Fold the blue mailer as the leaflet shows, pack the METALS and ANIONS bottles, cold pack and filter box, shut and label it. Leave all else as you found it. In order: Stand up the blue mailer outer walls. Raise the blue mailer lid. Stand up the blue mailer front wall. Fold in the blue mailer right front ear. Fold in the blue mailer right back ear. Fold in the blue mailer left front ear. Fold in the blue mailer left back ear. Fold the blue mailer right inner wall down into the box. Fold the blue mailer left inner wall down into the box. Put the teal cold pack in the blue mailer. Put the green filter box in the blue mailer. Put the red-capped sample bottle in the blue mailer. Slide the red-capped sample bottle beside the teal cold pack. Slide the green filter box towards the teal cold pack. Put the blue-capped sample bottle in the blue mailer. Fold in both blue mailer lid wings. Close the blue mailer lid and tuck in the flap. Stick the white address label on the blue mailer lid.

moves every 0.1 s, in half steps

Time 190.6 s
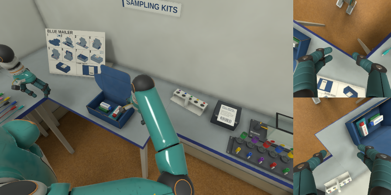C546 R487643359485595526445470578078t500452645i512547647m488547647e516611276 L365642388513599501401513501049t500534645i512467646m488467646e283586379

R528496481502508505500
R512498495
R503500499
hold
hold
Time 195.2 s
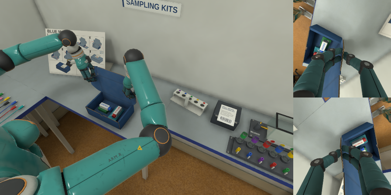C546 R481640386491597521415504447000t500492645i512505645m488507647e505604305 L426639416522597504498497600000t500507645i512494645m488492646e342598397

R485500494501554503500 L504500484499446497500
R481500497501556503500 L507500483499446497500
R483500498501556503500 L510500482496446498500
R482500499501554503500 L509500484496446498500
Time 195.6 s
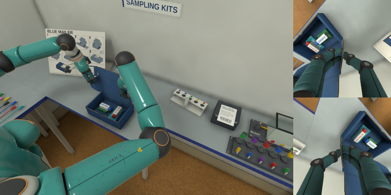C546 R478640385499597524401502487000t500492645i512505645m488506647e504606305 L426639413520597512459498591000t500507645i512494645m488492646e342600397

R481502501501554503500e491500513 L510500485499446497500
R480502503501554503500e487500516 L513500484499446497500
R481502501504554502500 L513500484500446496500
R479502500506554501500 L511502483503446495500
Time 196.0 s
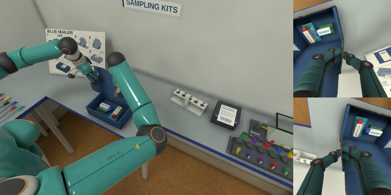C546 R475640385507597524403501522000t500492645i512506645m488506647e502607307 L428639410516597518429499571000t500507645i512494645m488492646e346601396

R479504497508548498500e494496511 L511504481507452492500
R480506496511540497500e500492504 L506506481509460491500
R482510488516528495500e504506493 L501510478513474489500
R483514481520516493500 L494514474516486488500
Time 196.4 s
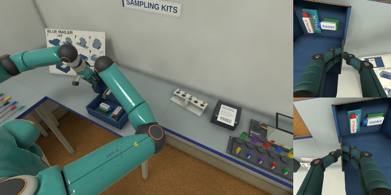C546 R471641384517595527416500554000t500492645i512506646m488506647e501607308 L429640407514595529410500543000t500507645i512494645m488492646e348604396

R485518478519506490500 L491518475517494489500
R486522479519502490500 L490520476520498488500
R486524479519500490500 L489524478522500489500
R486528479518498487500 L489526478521502491500
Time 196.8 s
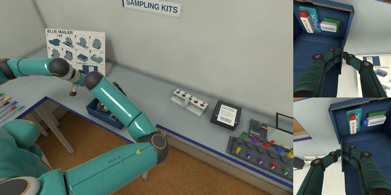C546 R468644379526587543418496558000t500492645i512506646m488506646e504612302 L426644401522586545408503539000t500507645i512494646m488493646e343608395

R490530481519496486500 L490528481521502491500
R492530482519496486500 L489530483522504489500
R492532482519496486500 L490532485523504492500
R494532485518496487500 L492532486521504491500
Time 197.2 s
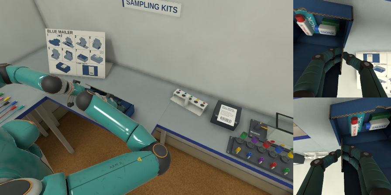C546 R465649374534575557416496555000t500492645i512506646m488505646e505618297 L424649397530575558409504542000t500507645i512493646m488493645e339614394

R496526491515496490500i500484492m500483491 L494526490517504493500
R497520494508498493500 L496518495511502497500
L498512499
R500508500498500499500
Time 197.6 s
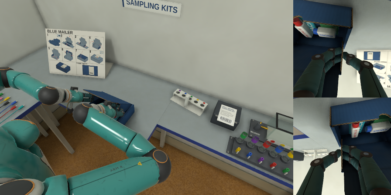C546 R465653373536568563415496553000t500492645i512507646m488505646e505621294 L423652395535568565410504544000t500507645i512493646m488493645e337617392

R501506503498500499500
hold
hold
L500506500t500483491i500513494m500513495
Lt500494497i500504498m500505498
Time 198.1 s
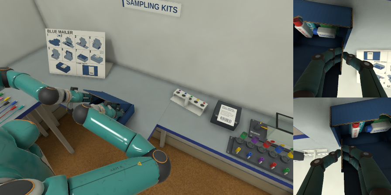C546 R465653373537568564415496553000t500492645i512507646m488505646e505621294 L423652395535568565410504544000t500507645i512493646m488493645e337617392

L499504497t500501500i500499500m500499500
L497504496t500502500i500498500m500498500
L498502495t500502500i500497500m500497500
L498500495t500503500i500495500m500496500
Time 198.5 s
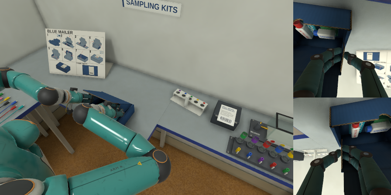C546 R465653373537568564415496553000t500492645i512507646m488505646e505621294 L422653395534569564410503544003t500511646i512491646m488491646e337617392

Ri500484491m500484493 L495494488t500512499i500488500m500488500
L486488481t500521499i500480501m500480501e498492504
L470478476499500497500t500527499i500477500m500476501
L454474479498500495500t500527500i500473500m500472501
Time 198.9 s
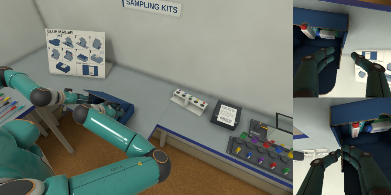C546 R465653373537568564415496553000t500492645i512506646m488506646e505621294 L419650390535568564410504544041t500531645i512473647m488472647e336616393

L436482501493500487500t500525500i500472500m500471500
L422492526486498479500t500520500i500476500m500477500
L430494541477496476500m500487499
L447492546467494477500
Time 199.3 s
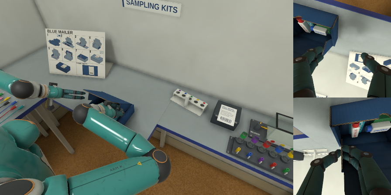C546 R464653373537568564415496553000t500492645i512507646m488506646e505621294 L403647395544571555412524540098t500558645i512443647m488443647e311611390

L479490546451488478500
L505488546436482479500
R502506501 L516484545431482480500
L519484545429482479500
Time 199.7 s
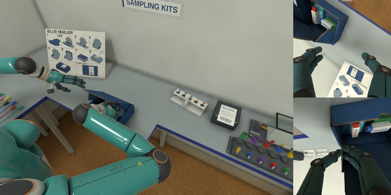C546 R465653373537568564415496553000t500492645i512506646m488506646e505621294 L404644404551582525414550510100t500559645i512442647m488442647e299602388

L519486545427482478500
L520486543427482478500
L525488539430478482500
L531492535431474489500
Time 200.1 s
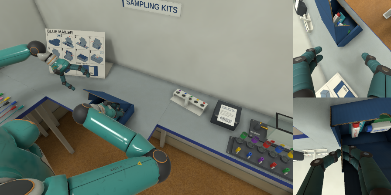C546 R465653373537568564415496553000t500492645i512506646m488506646e505621294 L409640412562578490424556466100t500559645i512442647m488442647e303604389

L539496528430470498500
L548498521431466505500
L549504515433464509500e570506518
L546508512434464512500
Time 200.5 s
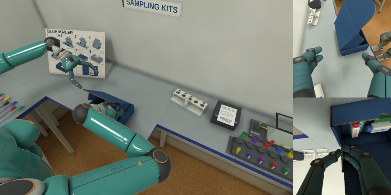C546 R465653373537568564415496553000t500492645i512506646m488506646e505621294 L418639416564570469435529430100t500559645i512442647m488442647e319608394

L544508508434464512500
L545510502432464511500
L543512496434464512500
L542512491434464512500
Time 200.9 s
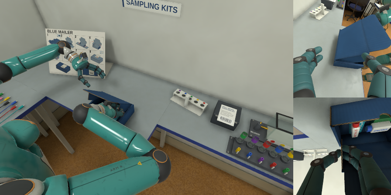C546 R465653373537568564415496553000t500492645i512506646m488506646e505621294 L429641416569555453460475412100t500559645i512442647m488442646e332612394

Ri500483491 L540510485435464510500
L538512480438466509500
L543518471451474507500e510526490
L548526462466482504500
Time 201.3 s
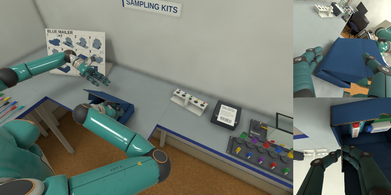C546 R465653373537568564415496553000t500492645i512506646m488506646e505621294 L437643412577540450480440422100t500559645i512442647m488442646e336618392

L550534459482490504500
L548540458
L543534464
L531526473
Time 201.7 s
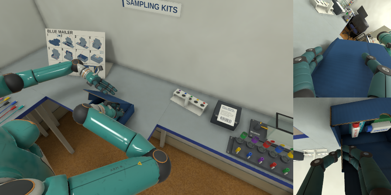C546 R465653373537568564415496553000t500492645i512506646m488506646e505621294 L448651403578537450484434427100t500559645i512442647m488442646e341623389

L520516484
L512510491
hold
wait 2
R500504500t500512494i500491496m500492497
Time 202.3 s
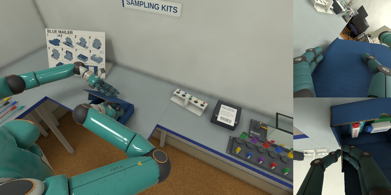C546 R464653373537568564415496553000t500492645i512506646m488506646e505621294 L451653400578537450484434427101t500560645i512442647m488442646e343625388

R501504498t500499500i500499500m500499500
R499504497t500499500i500501500m500501500
R498502495t500498500i500503500m500503500
R497500494t500498500i500505500m500504500 Lt500499500
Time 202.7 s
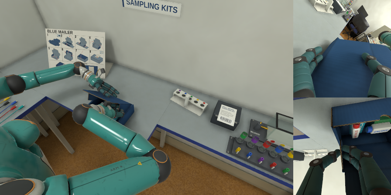C546 R464653372537568563415496553002t500489646i512507646m488508647e505621294 L451653400578537450484434427101t500560645i512442647m488442646e343625389

R495496488t500493499i500509500m500509499
R492486473t500483499i500516500m500516500
R494476458502500501500t500477500i500522500m500521500
R513478450503500506500t500475500i500525500m500525500
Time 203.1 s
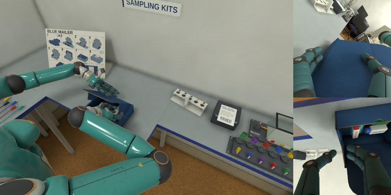C546 R463650366536568564415496553032t500473645i512523646m488523647e506621292 L451653400578537450484434426100t500559645i512442647m488442646e343625389

R538484448505500512500t500474500i500528500m500528500
R566492447507500515500t500474500i500528500m500529500
R580494450510500519500t500473500i500527500m500527500e553440358 Lt500500501
R574484465503504527500t500475499i500526499m500527499
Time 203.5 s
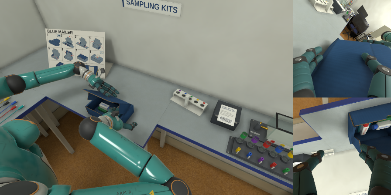C546 R475647355528568567417483553099t500441646i512557647m488557647e516613268 L451653400578537450484434427100t500559645i512442647m488442646e343625388

R553470486496510537500t500476494i500527493m500527493
R529452514484520546500t500481492i500522491m500522491
R510438533476524553500t500487494m500513493
R501432544470526559500t500493496
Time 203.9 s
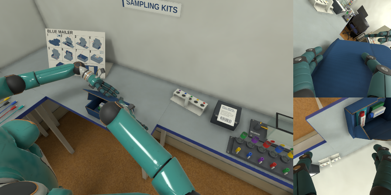C546 R482638356512581557434463566126t500415639i512584640m488585640e520600263 L451653400578537450484434427101t500560646i512442647m488442646e343625388

R499436543466528561500t500497498
R498440540465528563500 Lt500500499
R499448538468528562500
R495462538468530558500
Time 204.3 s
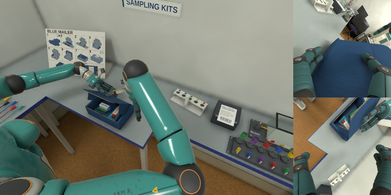C546 R482624365481591536470460586126t500412637i512587638m488587639e518596278 L451653400578537450484434427101t500560645i512442647m488442646e343625388

R484478537469532552500
R465500535470536543500 Lt500499500
R450520534468542533500
R441530529469544528500
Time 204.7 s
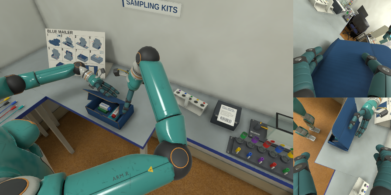C546 R474623372458588523507478597126t500412637i512587638m488587639e514598291 L451653400578537450484434426101t500560645i512442647m488442646e343625388

R438534525469544528500
R436536522469542528500
R432534520470540525500
R428528527478530520500 Lt500499501
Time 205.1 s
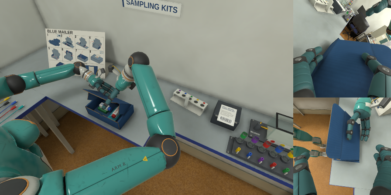C546 R462630377448584518536502593126t500412637i512587638m488587639e509604298 L451653400578537450484434426100t500559645i512442647m488442646e343625388

R425524537486518513500
R424520543492510507500
R426516548e460500553
R439512540
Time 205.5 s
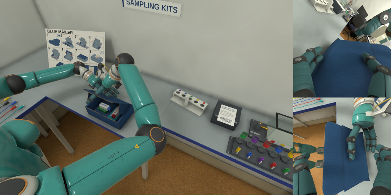C546 R443635386444581516547516587126t500412637i512587638m488587639e500607309 L451653400578537450484434427100t500559646i512442647m488442646e343625388

R459506525500500500500
R479504514
hold
hold
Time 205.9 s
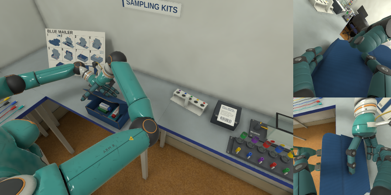C546 R437636390444581516547516587126t500412637i512587638m488587639e497607313 L451653400578537450484434427100t500559646i512442647m488442646e343625388

Lt500500499
hold
R499506502
R497514505
R494524506
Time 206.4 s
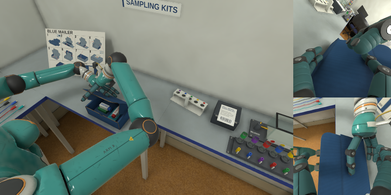C546 R437637390444581516547516587126t500412637i512587638m488587639e496608314 L451653400578537450484434427100t500559645i512442647m488442646e343625388

R493530505 L498500499
R495532502 Lt500500501
R496530498 L496500498
R498530495503500499500
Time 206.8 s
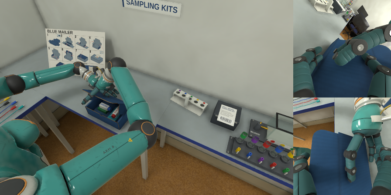C546 R436644391443581516547516587126t500411637i512587638m488587639e495611313 L450653400578537450484434426100t500559646i512442647m488442646e343625388

R498530495504500497500
R502528496507502495500t500502501 L500500500500502500500
R504528497510502494500t500503502 L500502500
R507526499514500492500t500504503 Lm500504501
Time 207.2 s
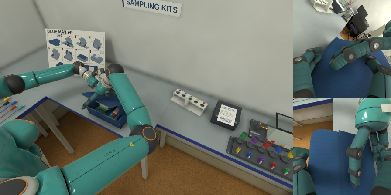C546 R435649389446582520548510587126t500409635i512587638m488587639e496614310 L450653400578537450483435426102t500559646i512442647m488438646e343625388

R511524501516498491500t500505503 L499504497
R515520506518498492500t500506504 L499508497496500500500m500507502
R519518511518500492500t500507505 L499510497m500509502
R524514518515500493500t500507505 L499514497491500504500m500511502
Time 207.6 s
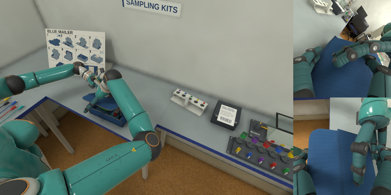C546 R436651389451582530548497588126t500408635i512587638m488587639e499616306 L450653401579536450483436426104t500559646i512442647m488435645e343625388

R528512524513500493500t500508506 L500518496488500505500m500512502
R528510524510500494500t500509506 L498520495488500505500m500514503
R520508518508498498500t500509505 L499516493490500506500m500515503
R512500511 Lt500496500i500502500m500509502
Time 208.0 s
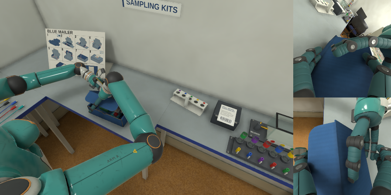C546 R439653392455582535548489587126t500411637i512587638m488587639e500617305 L451654402579535450484433428105t500562646i512442647m488438646e345625388

Rt500507504 Lt500489501i500507501m500510502
L497512489t500483501i500511501m500514502
Rt500505503 Lm500514502
Rt500504503 Lt500492501i500503500m500511502
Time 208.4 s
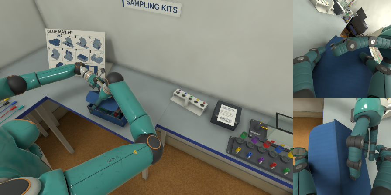C546 R440653392455581536548488587126t500414638i512587638m488587639e500617305 L451654402579535449484432429091t500552646i512451648m488438646e345625388

R511498508 Lt500500501i500497500m500508502
R514498512501500498500 L497514489t500503500i500494499m500507501
R518498517504500497500 L497516489496502503500t500504499i500494499m500505501
R522500521506498497500t500504502 L497514489497502501500t500505500i500495500m500503501
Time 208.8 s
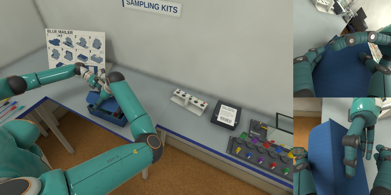C546 R441653393455581537548487587126t500413638i512587638m488587639e500617305 L451654402579535449484431429093t500553647i512448647m488439646e345626388

R526498523507498495500 L496514491498504499500t500504500i500496500
R524496522510500494500 L497512494501504498500t500503500m500502501
R524490522516500491500t500504502 L495514493505508496500t500503499
R522484519523500487500 L491516491508512493500i500498499m500501500
